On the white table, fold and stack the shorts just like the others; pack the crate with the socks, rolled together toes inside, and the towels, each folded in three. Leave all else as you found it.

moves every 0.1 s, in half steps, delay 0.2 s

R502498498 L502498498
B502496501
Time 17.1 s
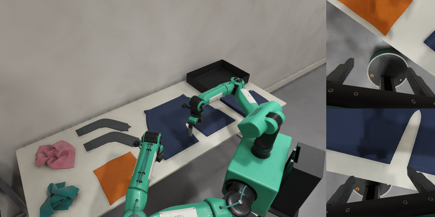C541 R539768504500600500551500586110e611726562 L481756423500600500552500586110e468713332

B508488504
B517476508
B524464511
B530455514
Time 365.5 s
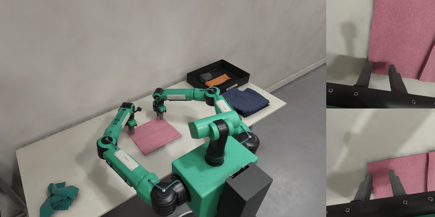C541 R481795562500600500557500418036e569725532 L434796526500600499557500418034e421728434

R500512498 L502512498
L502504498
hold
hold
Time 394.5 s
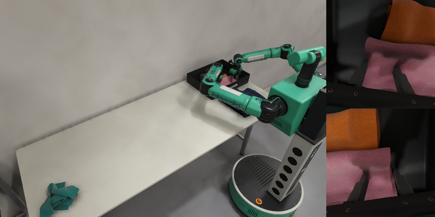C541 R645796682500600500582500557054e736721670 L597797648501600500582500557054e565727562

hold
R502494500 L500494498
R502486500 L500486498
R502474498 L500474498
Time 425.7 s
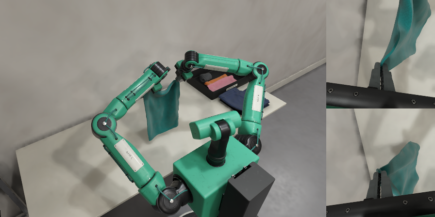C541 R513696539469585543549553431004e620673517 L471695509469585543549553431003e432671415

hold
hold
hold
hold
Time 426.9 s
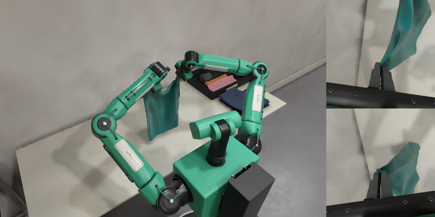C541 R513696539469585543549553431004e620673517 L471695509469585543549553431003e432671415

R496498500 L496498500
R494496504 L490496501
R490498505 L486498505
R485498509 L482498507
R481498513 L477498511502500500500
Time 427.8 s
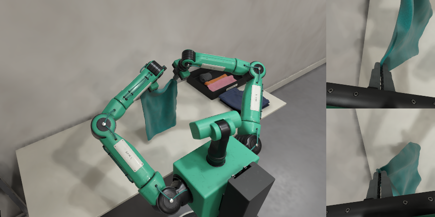C541 R508695544469585543549553431004e614672518 L465695513469585544549553431003e431673416

R454500533504500502500 L448498529502502502500e497510508
R452502537 L446500533
R450500537e446500505 L444498532504500502500
R447500539e440500502 L444498534
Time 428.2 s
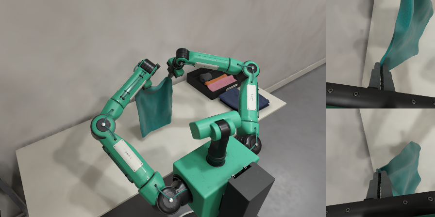C541 R499696551469584544549555432004e605673519 L455695520469584544548554431003e430676417

R447500539504502502500 L442498534
R450502537 L444500532
R452502537 L446500533502500502500
R456502533502500502500 L452500531
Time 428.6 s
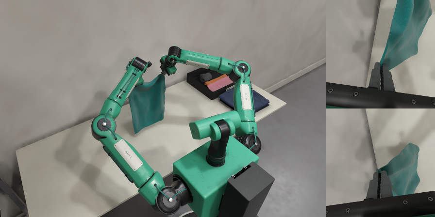C541 R487697560468583546548556432004e594673520 L442695528468583545548555432003e430679420

R460502530 L456498527504502502500
R466502526504500502500 L463498522e507508514
R471502520 L467498518502500502500
R477502515 L473500512
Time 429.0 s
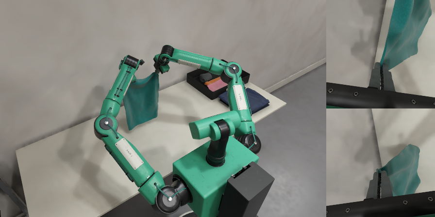C541 R478698567468583546548556432004e584675520 L432696535468582547547557432003e431681423

R481504515 L479502511
R483506513 L481504511
R483506511 L481506511
R485508509 L484506507
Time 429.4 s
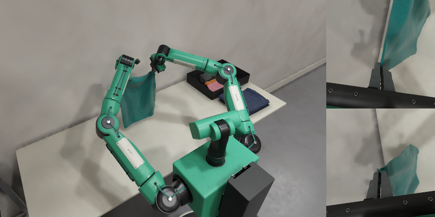C541 R473699571467582547547557433004e578677520 L427696538467582547547557433003e433682426

R488508507 L488508505
R492508505 L490508505
R494508504 L492508503
L496504502
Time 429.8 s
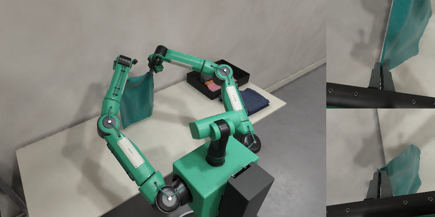C541 R470701574467582547547557433004e575678520 L423698541467582547547557433003e433684427

hold
L502498496
hold
hold
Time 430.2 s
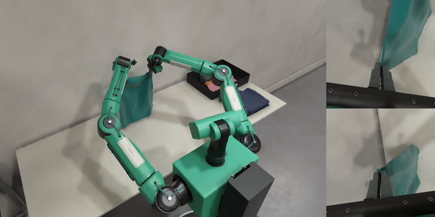C541 R469702574467582547547557433004e574679520 L422699542467582547547557433003e433685428

R500498498
L502498498
L504498500
hold
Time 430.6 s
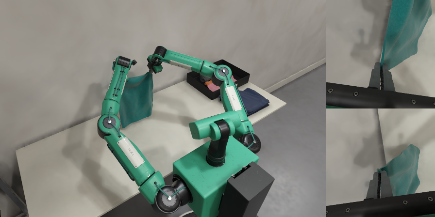C541 R469702574467582547547557433004e574679520 L422699541467582547547557433003e433685428

hold
L500498496
hold
hold
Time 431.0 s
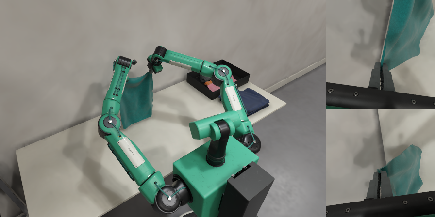C541 R469702574467582547547557433004e574679520 L423699542467582547547557433003e433685428

hold
hold
hold
hold
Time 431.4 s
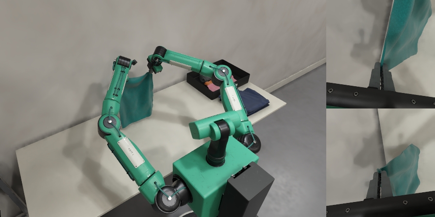C541 R469702574467582547547557433004e574679520 L423699542467582547547557433003e433685428

hold
hold
hold
hold
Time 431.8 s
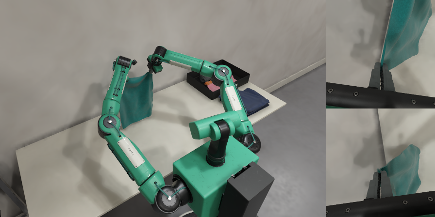C541 R469702574467582547547557433004e574679520 L423699542467582547547557433003e433685428

hold
hold
hold
hold
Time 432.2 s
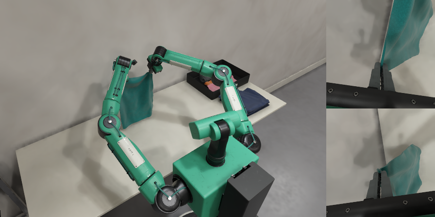C541 R469702574467582547547557433004e574679520 L423699542467582547547557433003e433685428

hold
hold
hold
hold
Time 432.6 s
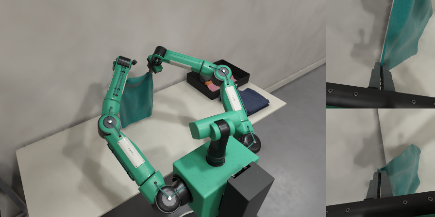C541 R469702574467582547547557433004e574679520 L423699542467582547547557433003e433685428

hold
hold
hold
hold
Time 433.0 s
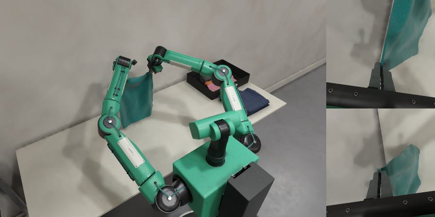C541 R469702574467582547547557433004e574679520 L423699542467582547547557433003e433685428

hold
hold
hold
hold
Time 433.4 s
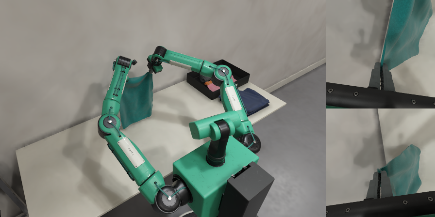C541 R469702574467582547547557433004e574679520 L423699542467582547547557433003e433685428

hold
hold
hold
R504502494 L504502492
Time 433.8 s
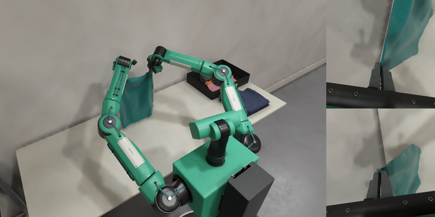C541 R469702574467582547547557433004e574679520 L423699542467582547547557433003e433685428

R509508489 L507508488
R511512485 L509512485
R511512483 L511514481
R513516479 L513516477
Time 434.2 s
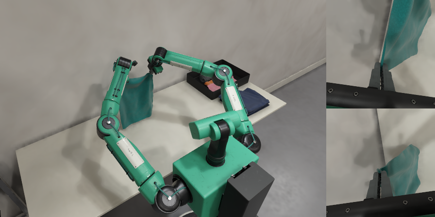C541 R470703573467582547547557433004e576679521 L423701541467582547547557433003e432685427

R518518475 L516520475
R522520471498498500500e524500506 L520522469500498500500e481502481
R524522467 L524524465e481500479
R526526462 L524524461498500498500
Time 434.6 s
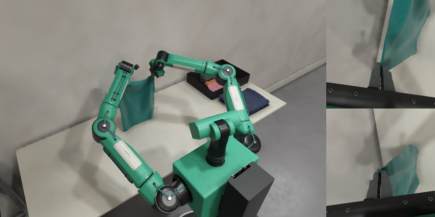C541 R473708569467582547548557433004e582679522 L427706536467582547547557433003e427686422

R527528460 L527528460498500498500
R526528462498500498500 L527532460
R526530462 L526532462
R526532462 L526532462498500498500
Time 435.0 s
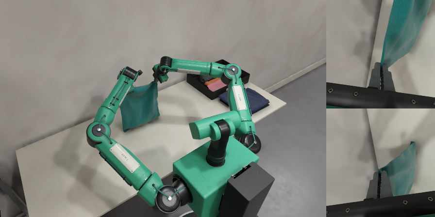C541 R478713562467582546548557433004e588679523 L432711529467582546548557433003e423686417

R526532464498500500500 L526534462496500498500
R526534464496498498500 L526536462496500498500e487508487
R526538462 L526540462496498498500e487508485
R527540460496500498500 L527542460e485510485
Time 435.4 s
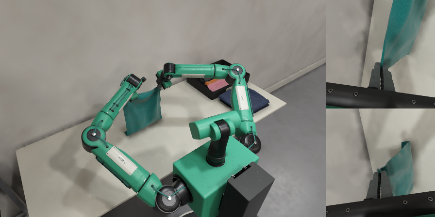C541 R484721554468583545549555433004e596680524 L437720520468583545549555432003e418689412

R527540460496500498500 L527544460496500498500e485514487
R526540462 L527544460496500498500
R526542462498498498500 L529546460
R528542462496498498500 L529544460498498498500
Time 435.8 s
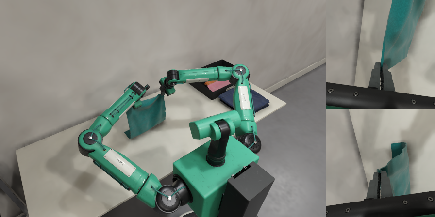C541 R490730546469585543550553432004e601682525 L443729512469585543550553432003e415691408

R529540460e514506501 L529542460496498498500
R527540460496500498500 L527544458
R527538460496500498500 L529544458496500498500
R527542458496500496500 L529544458496500496500e492512494
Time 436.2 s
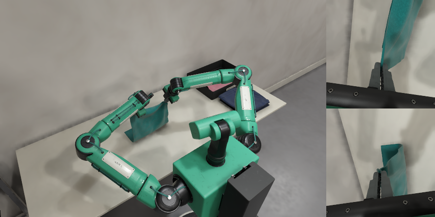C541 R495738539469586541551552432004e604683526 L448737505469586541552551431003e413693406

R529542460494498496500 L529544460494498496500
R529540458494498496500 L529544458494498496500
R529540458494500496500 L531544458494500496500
R529542458494500496500 L531546456494500496500
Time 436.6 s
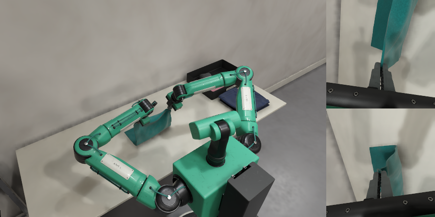C541 R500747531471588538553548430004e607685526 L454747496471588538553548430003e411696404

R529542458494498496500e504510504 L529546456494498496500
R529540458494498496500e504508504 L529542458494498496500
R529536460494500496500e502508504 L529540458494500496500
R526532462494500496500 L529536460494500496500
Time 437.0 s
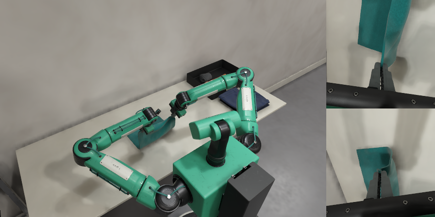C541 R507758522473590534555543429004e609687527 L461758486473590534555543429003e409700404

R524530463494498496500 L526534462494498496500
R524528463494498496500 L526530464494498496500e500508504
R522526465494500496500 L524528465494500496500
R522522465494500496500 L524524465494500496500
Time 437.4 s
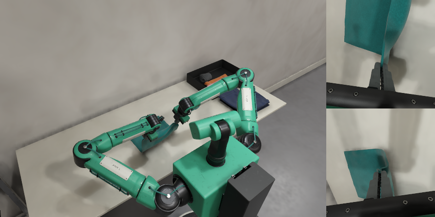C541 R512765515476592531557539428004e610690528 L466765479476592531557539428003e408702404

R522520465494500496500 L524524465494500496500
R522518469494498496500 L522522467494500496500
R520516471494498496500e498502502 L522520469496498496500
R518514473494500496500e494500500 L518516473496498496500
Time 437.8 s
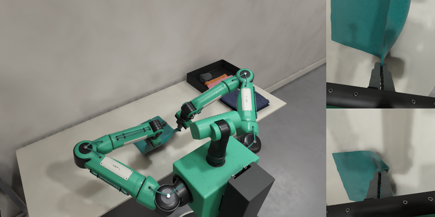C541 R516769509478594528558535427004e610691529 L470770473478594528558535427003e408704404

R516510475496500496500 L518512475494500496500
R513508479 L513508481
R511506483 L511506485
R509504487498500500500 L509504487
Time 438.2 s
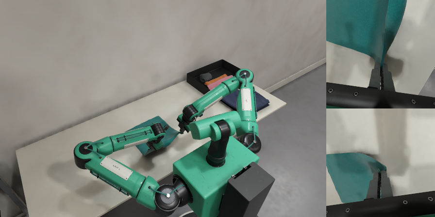C541 R519772503481595525560531426004e610691529 L474773467481595524560531426003e408706405

R509502489 L509502487
hold
hold
hold
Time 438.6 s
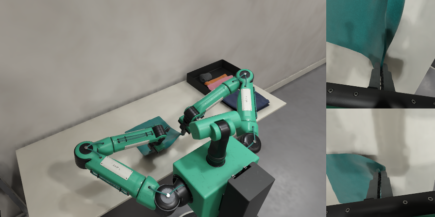C541 R521773502481595524560531426004e610692529 L476774465481595524560531426003e408706405

hold
hold
hold
R502500500
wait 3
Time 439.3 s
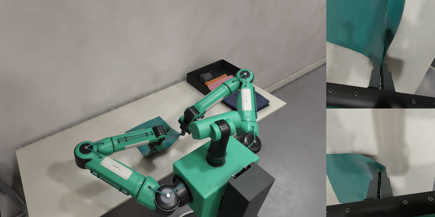C541 R521773502481595524560531426004e611692529 L476774465481595524560531426003e408706405

R498498504496502496500 L496500506496502496500
R493498510491504491500 L489500513490504493500
R489500513487506489500 L485500519487506491500
R487500517487506489500 L483500521487506489500
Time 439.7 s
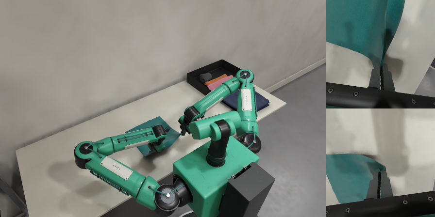C541 R521773503483596522559528425004e610692529 L475774466483596522559528425003e407707405

R487500519487506491500 L483500523489506489500
R485498519487506491500 L483502523487506489500e500506502
R485502519483504489500 L482502525483504487500
R485504523479502485500e472510506 L480504529481502485500
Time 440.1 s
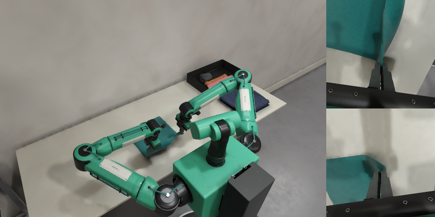C541 R518773506490598514558518420004e608693530 L472775470489598515558518421003e407709404

R482508527477500483500 L476508533479500485500
R478512529477500483500 L474512534477500485500
R478516531477500485500 L474514534477500485500
R480516531477500485500 L476516535477500485500
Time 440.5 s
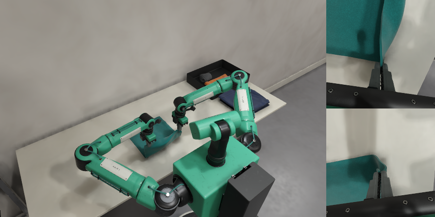C541 R514775512502600498557497418004e601697532 L467776478501600499557498418003e408713408

R480516529477500485500 L476516533477500485500
R480516527479500485500 L478516531477500483500
R482518525479500485500 L478518529479500485500
R485518523481500485500 L480520525481500487500
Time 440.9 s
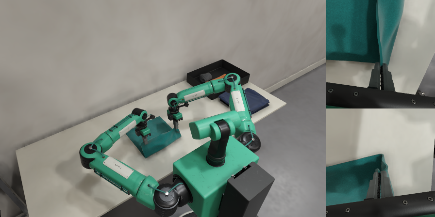C541 R509778519513597481556477420004e592703534 L461780485513597482556477420003e410719415

R485522521483500487500 L483522523483500489500
R485524521483500487500 L483522523483500489500e527526544
R487524519481500487500 L485524523481500487500e531524544
R489524517481500487500 L487524521481498487500
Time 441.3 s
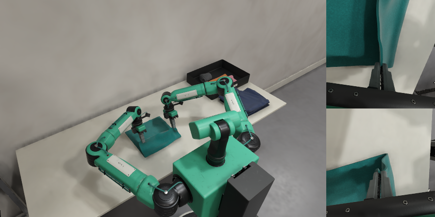C541 R506782523522593469553462424004e585708534 L458784491522593469553462424003e414723421

R491524515483500487500 L487524517483500487500
R491520513483498489500 L489522513483500489500
R491520509487498489500 L489520511487500491500
R494520508489500491500 L493518510488500493500
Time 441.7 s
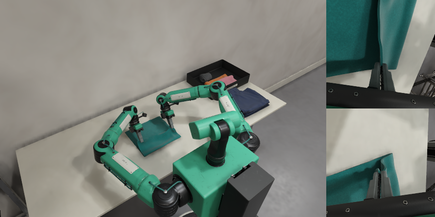C541 R503788528531584456548446431004e574718534 L454790496532584456548446431003e421730430

R496518506490500493500 L494516508490500493500
R498516504490500493500 L496516506490500493500
R498508502 L498510504
R500502500
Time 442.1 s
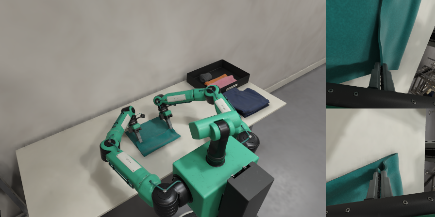C541 R501792530536578449545437436004e568723533 L452794499536578449545437436003e426735436

hold
hold
hold
hold
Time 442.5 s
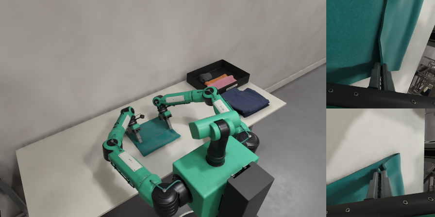C541 R501793530537577448544436437004e567724532 L452795499537577448544436437003e427736436

hold
R500498500
Re490498495
hold
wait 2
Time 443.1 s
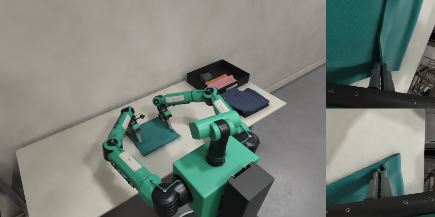C541 R501793531537577448544436437004e566723532 L452795499537577448544436437003e427735436

R498498504 L496498502
R494498508 L494496508
R494498508 L494496508
R496498506500500500510 L496498506500500500508
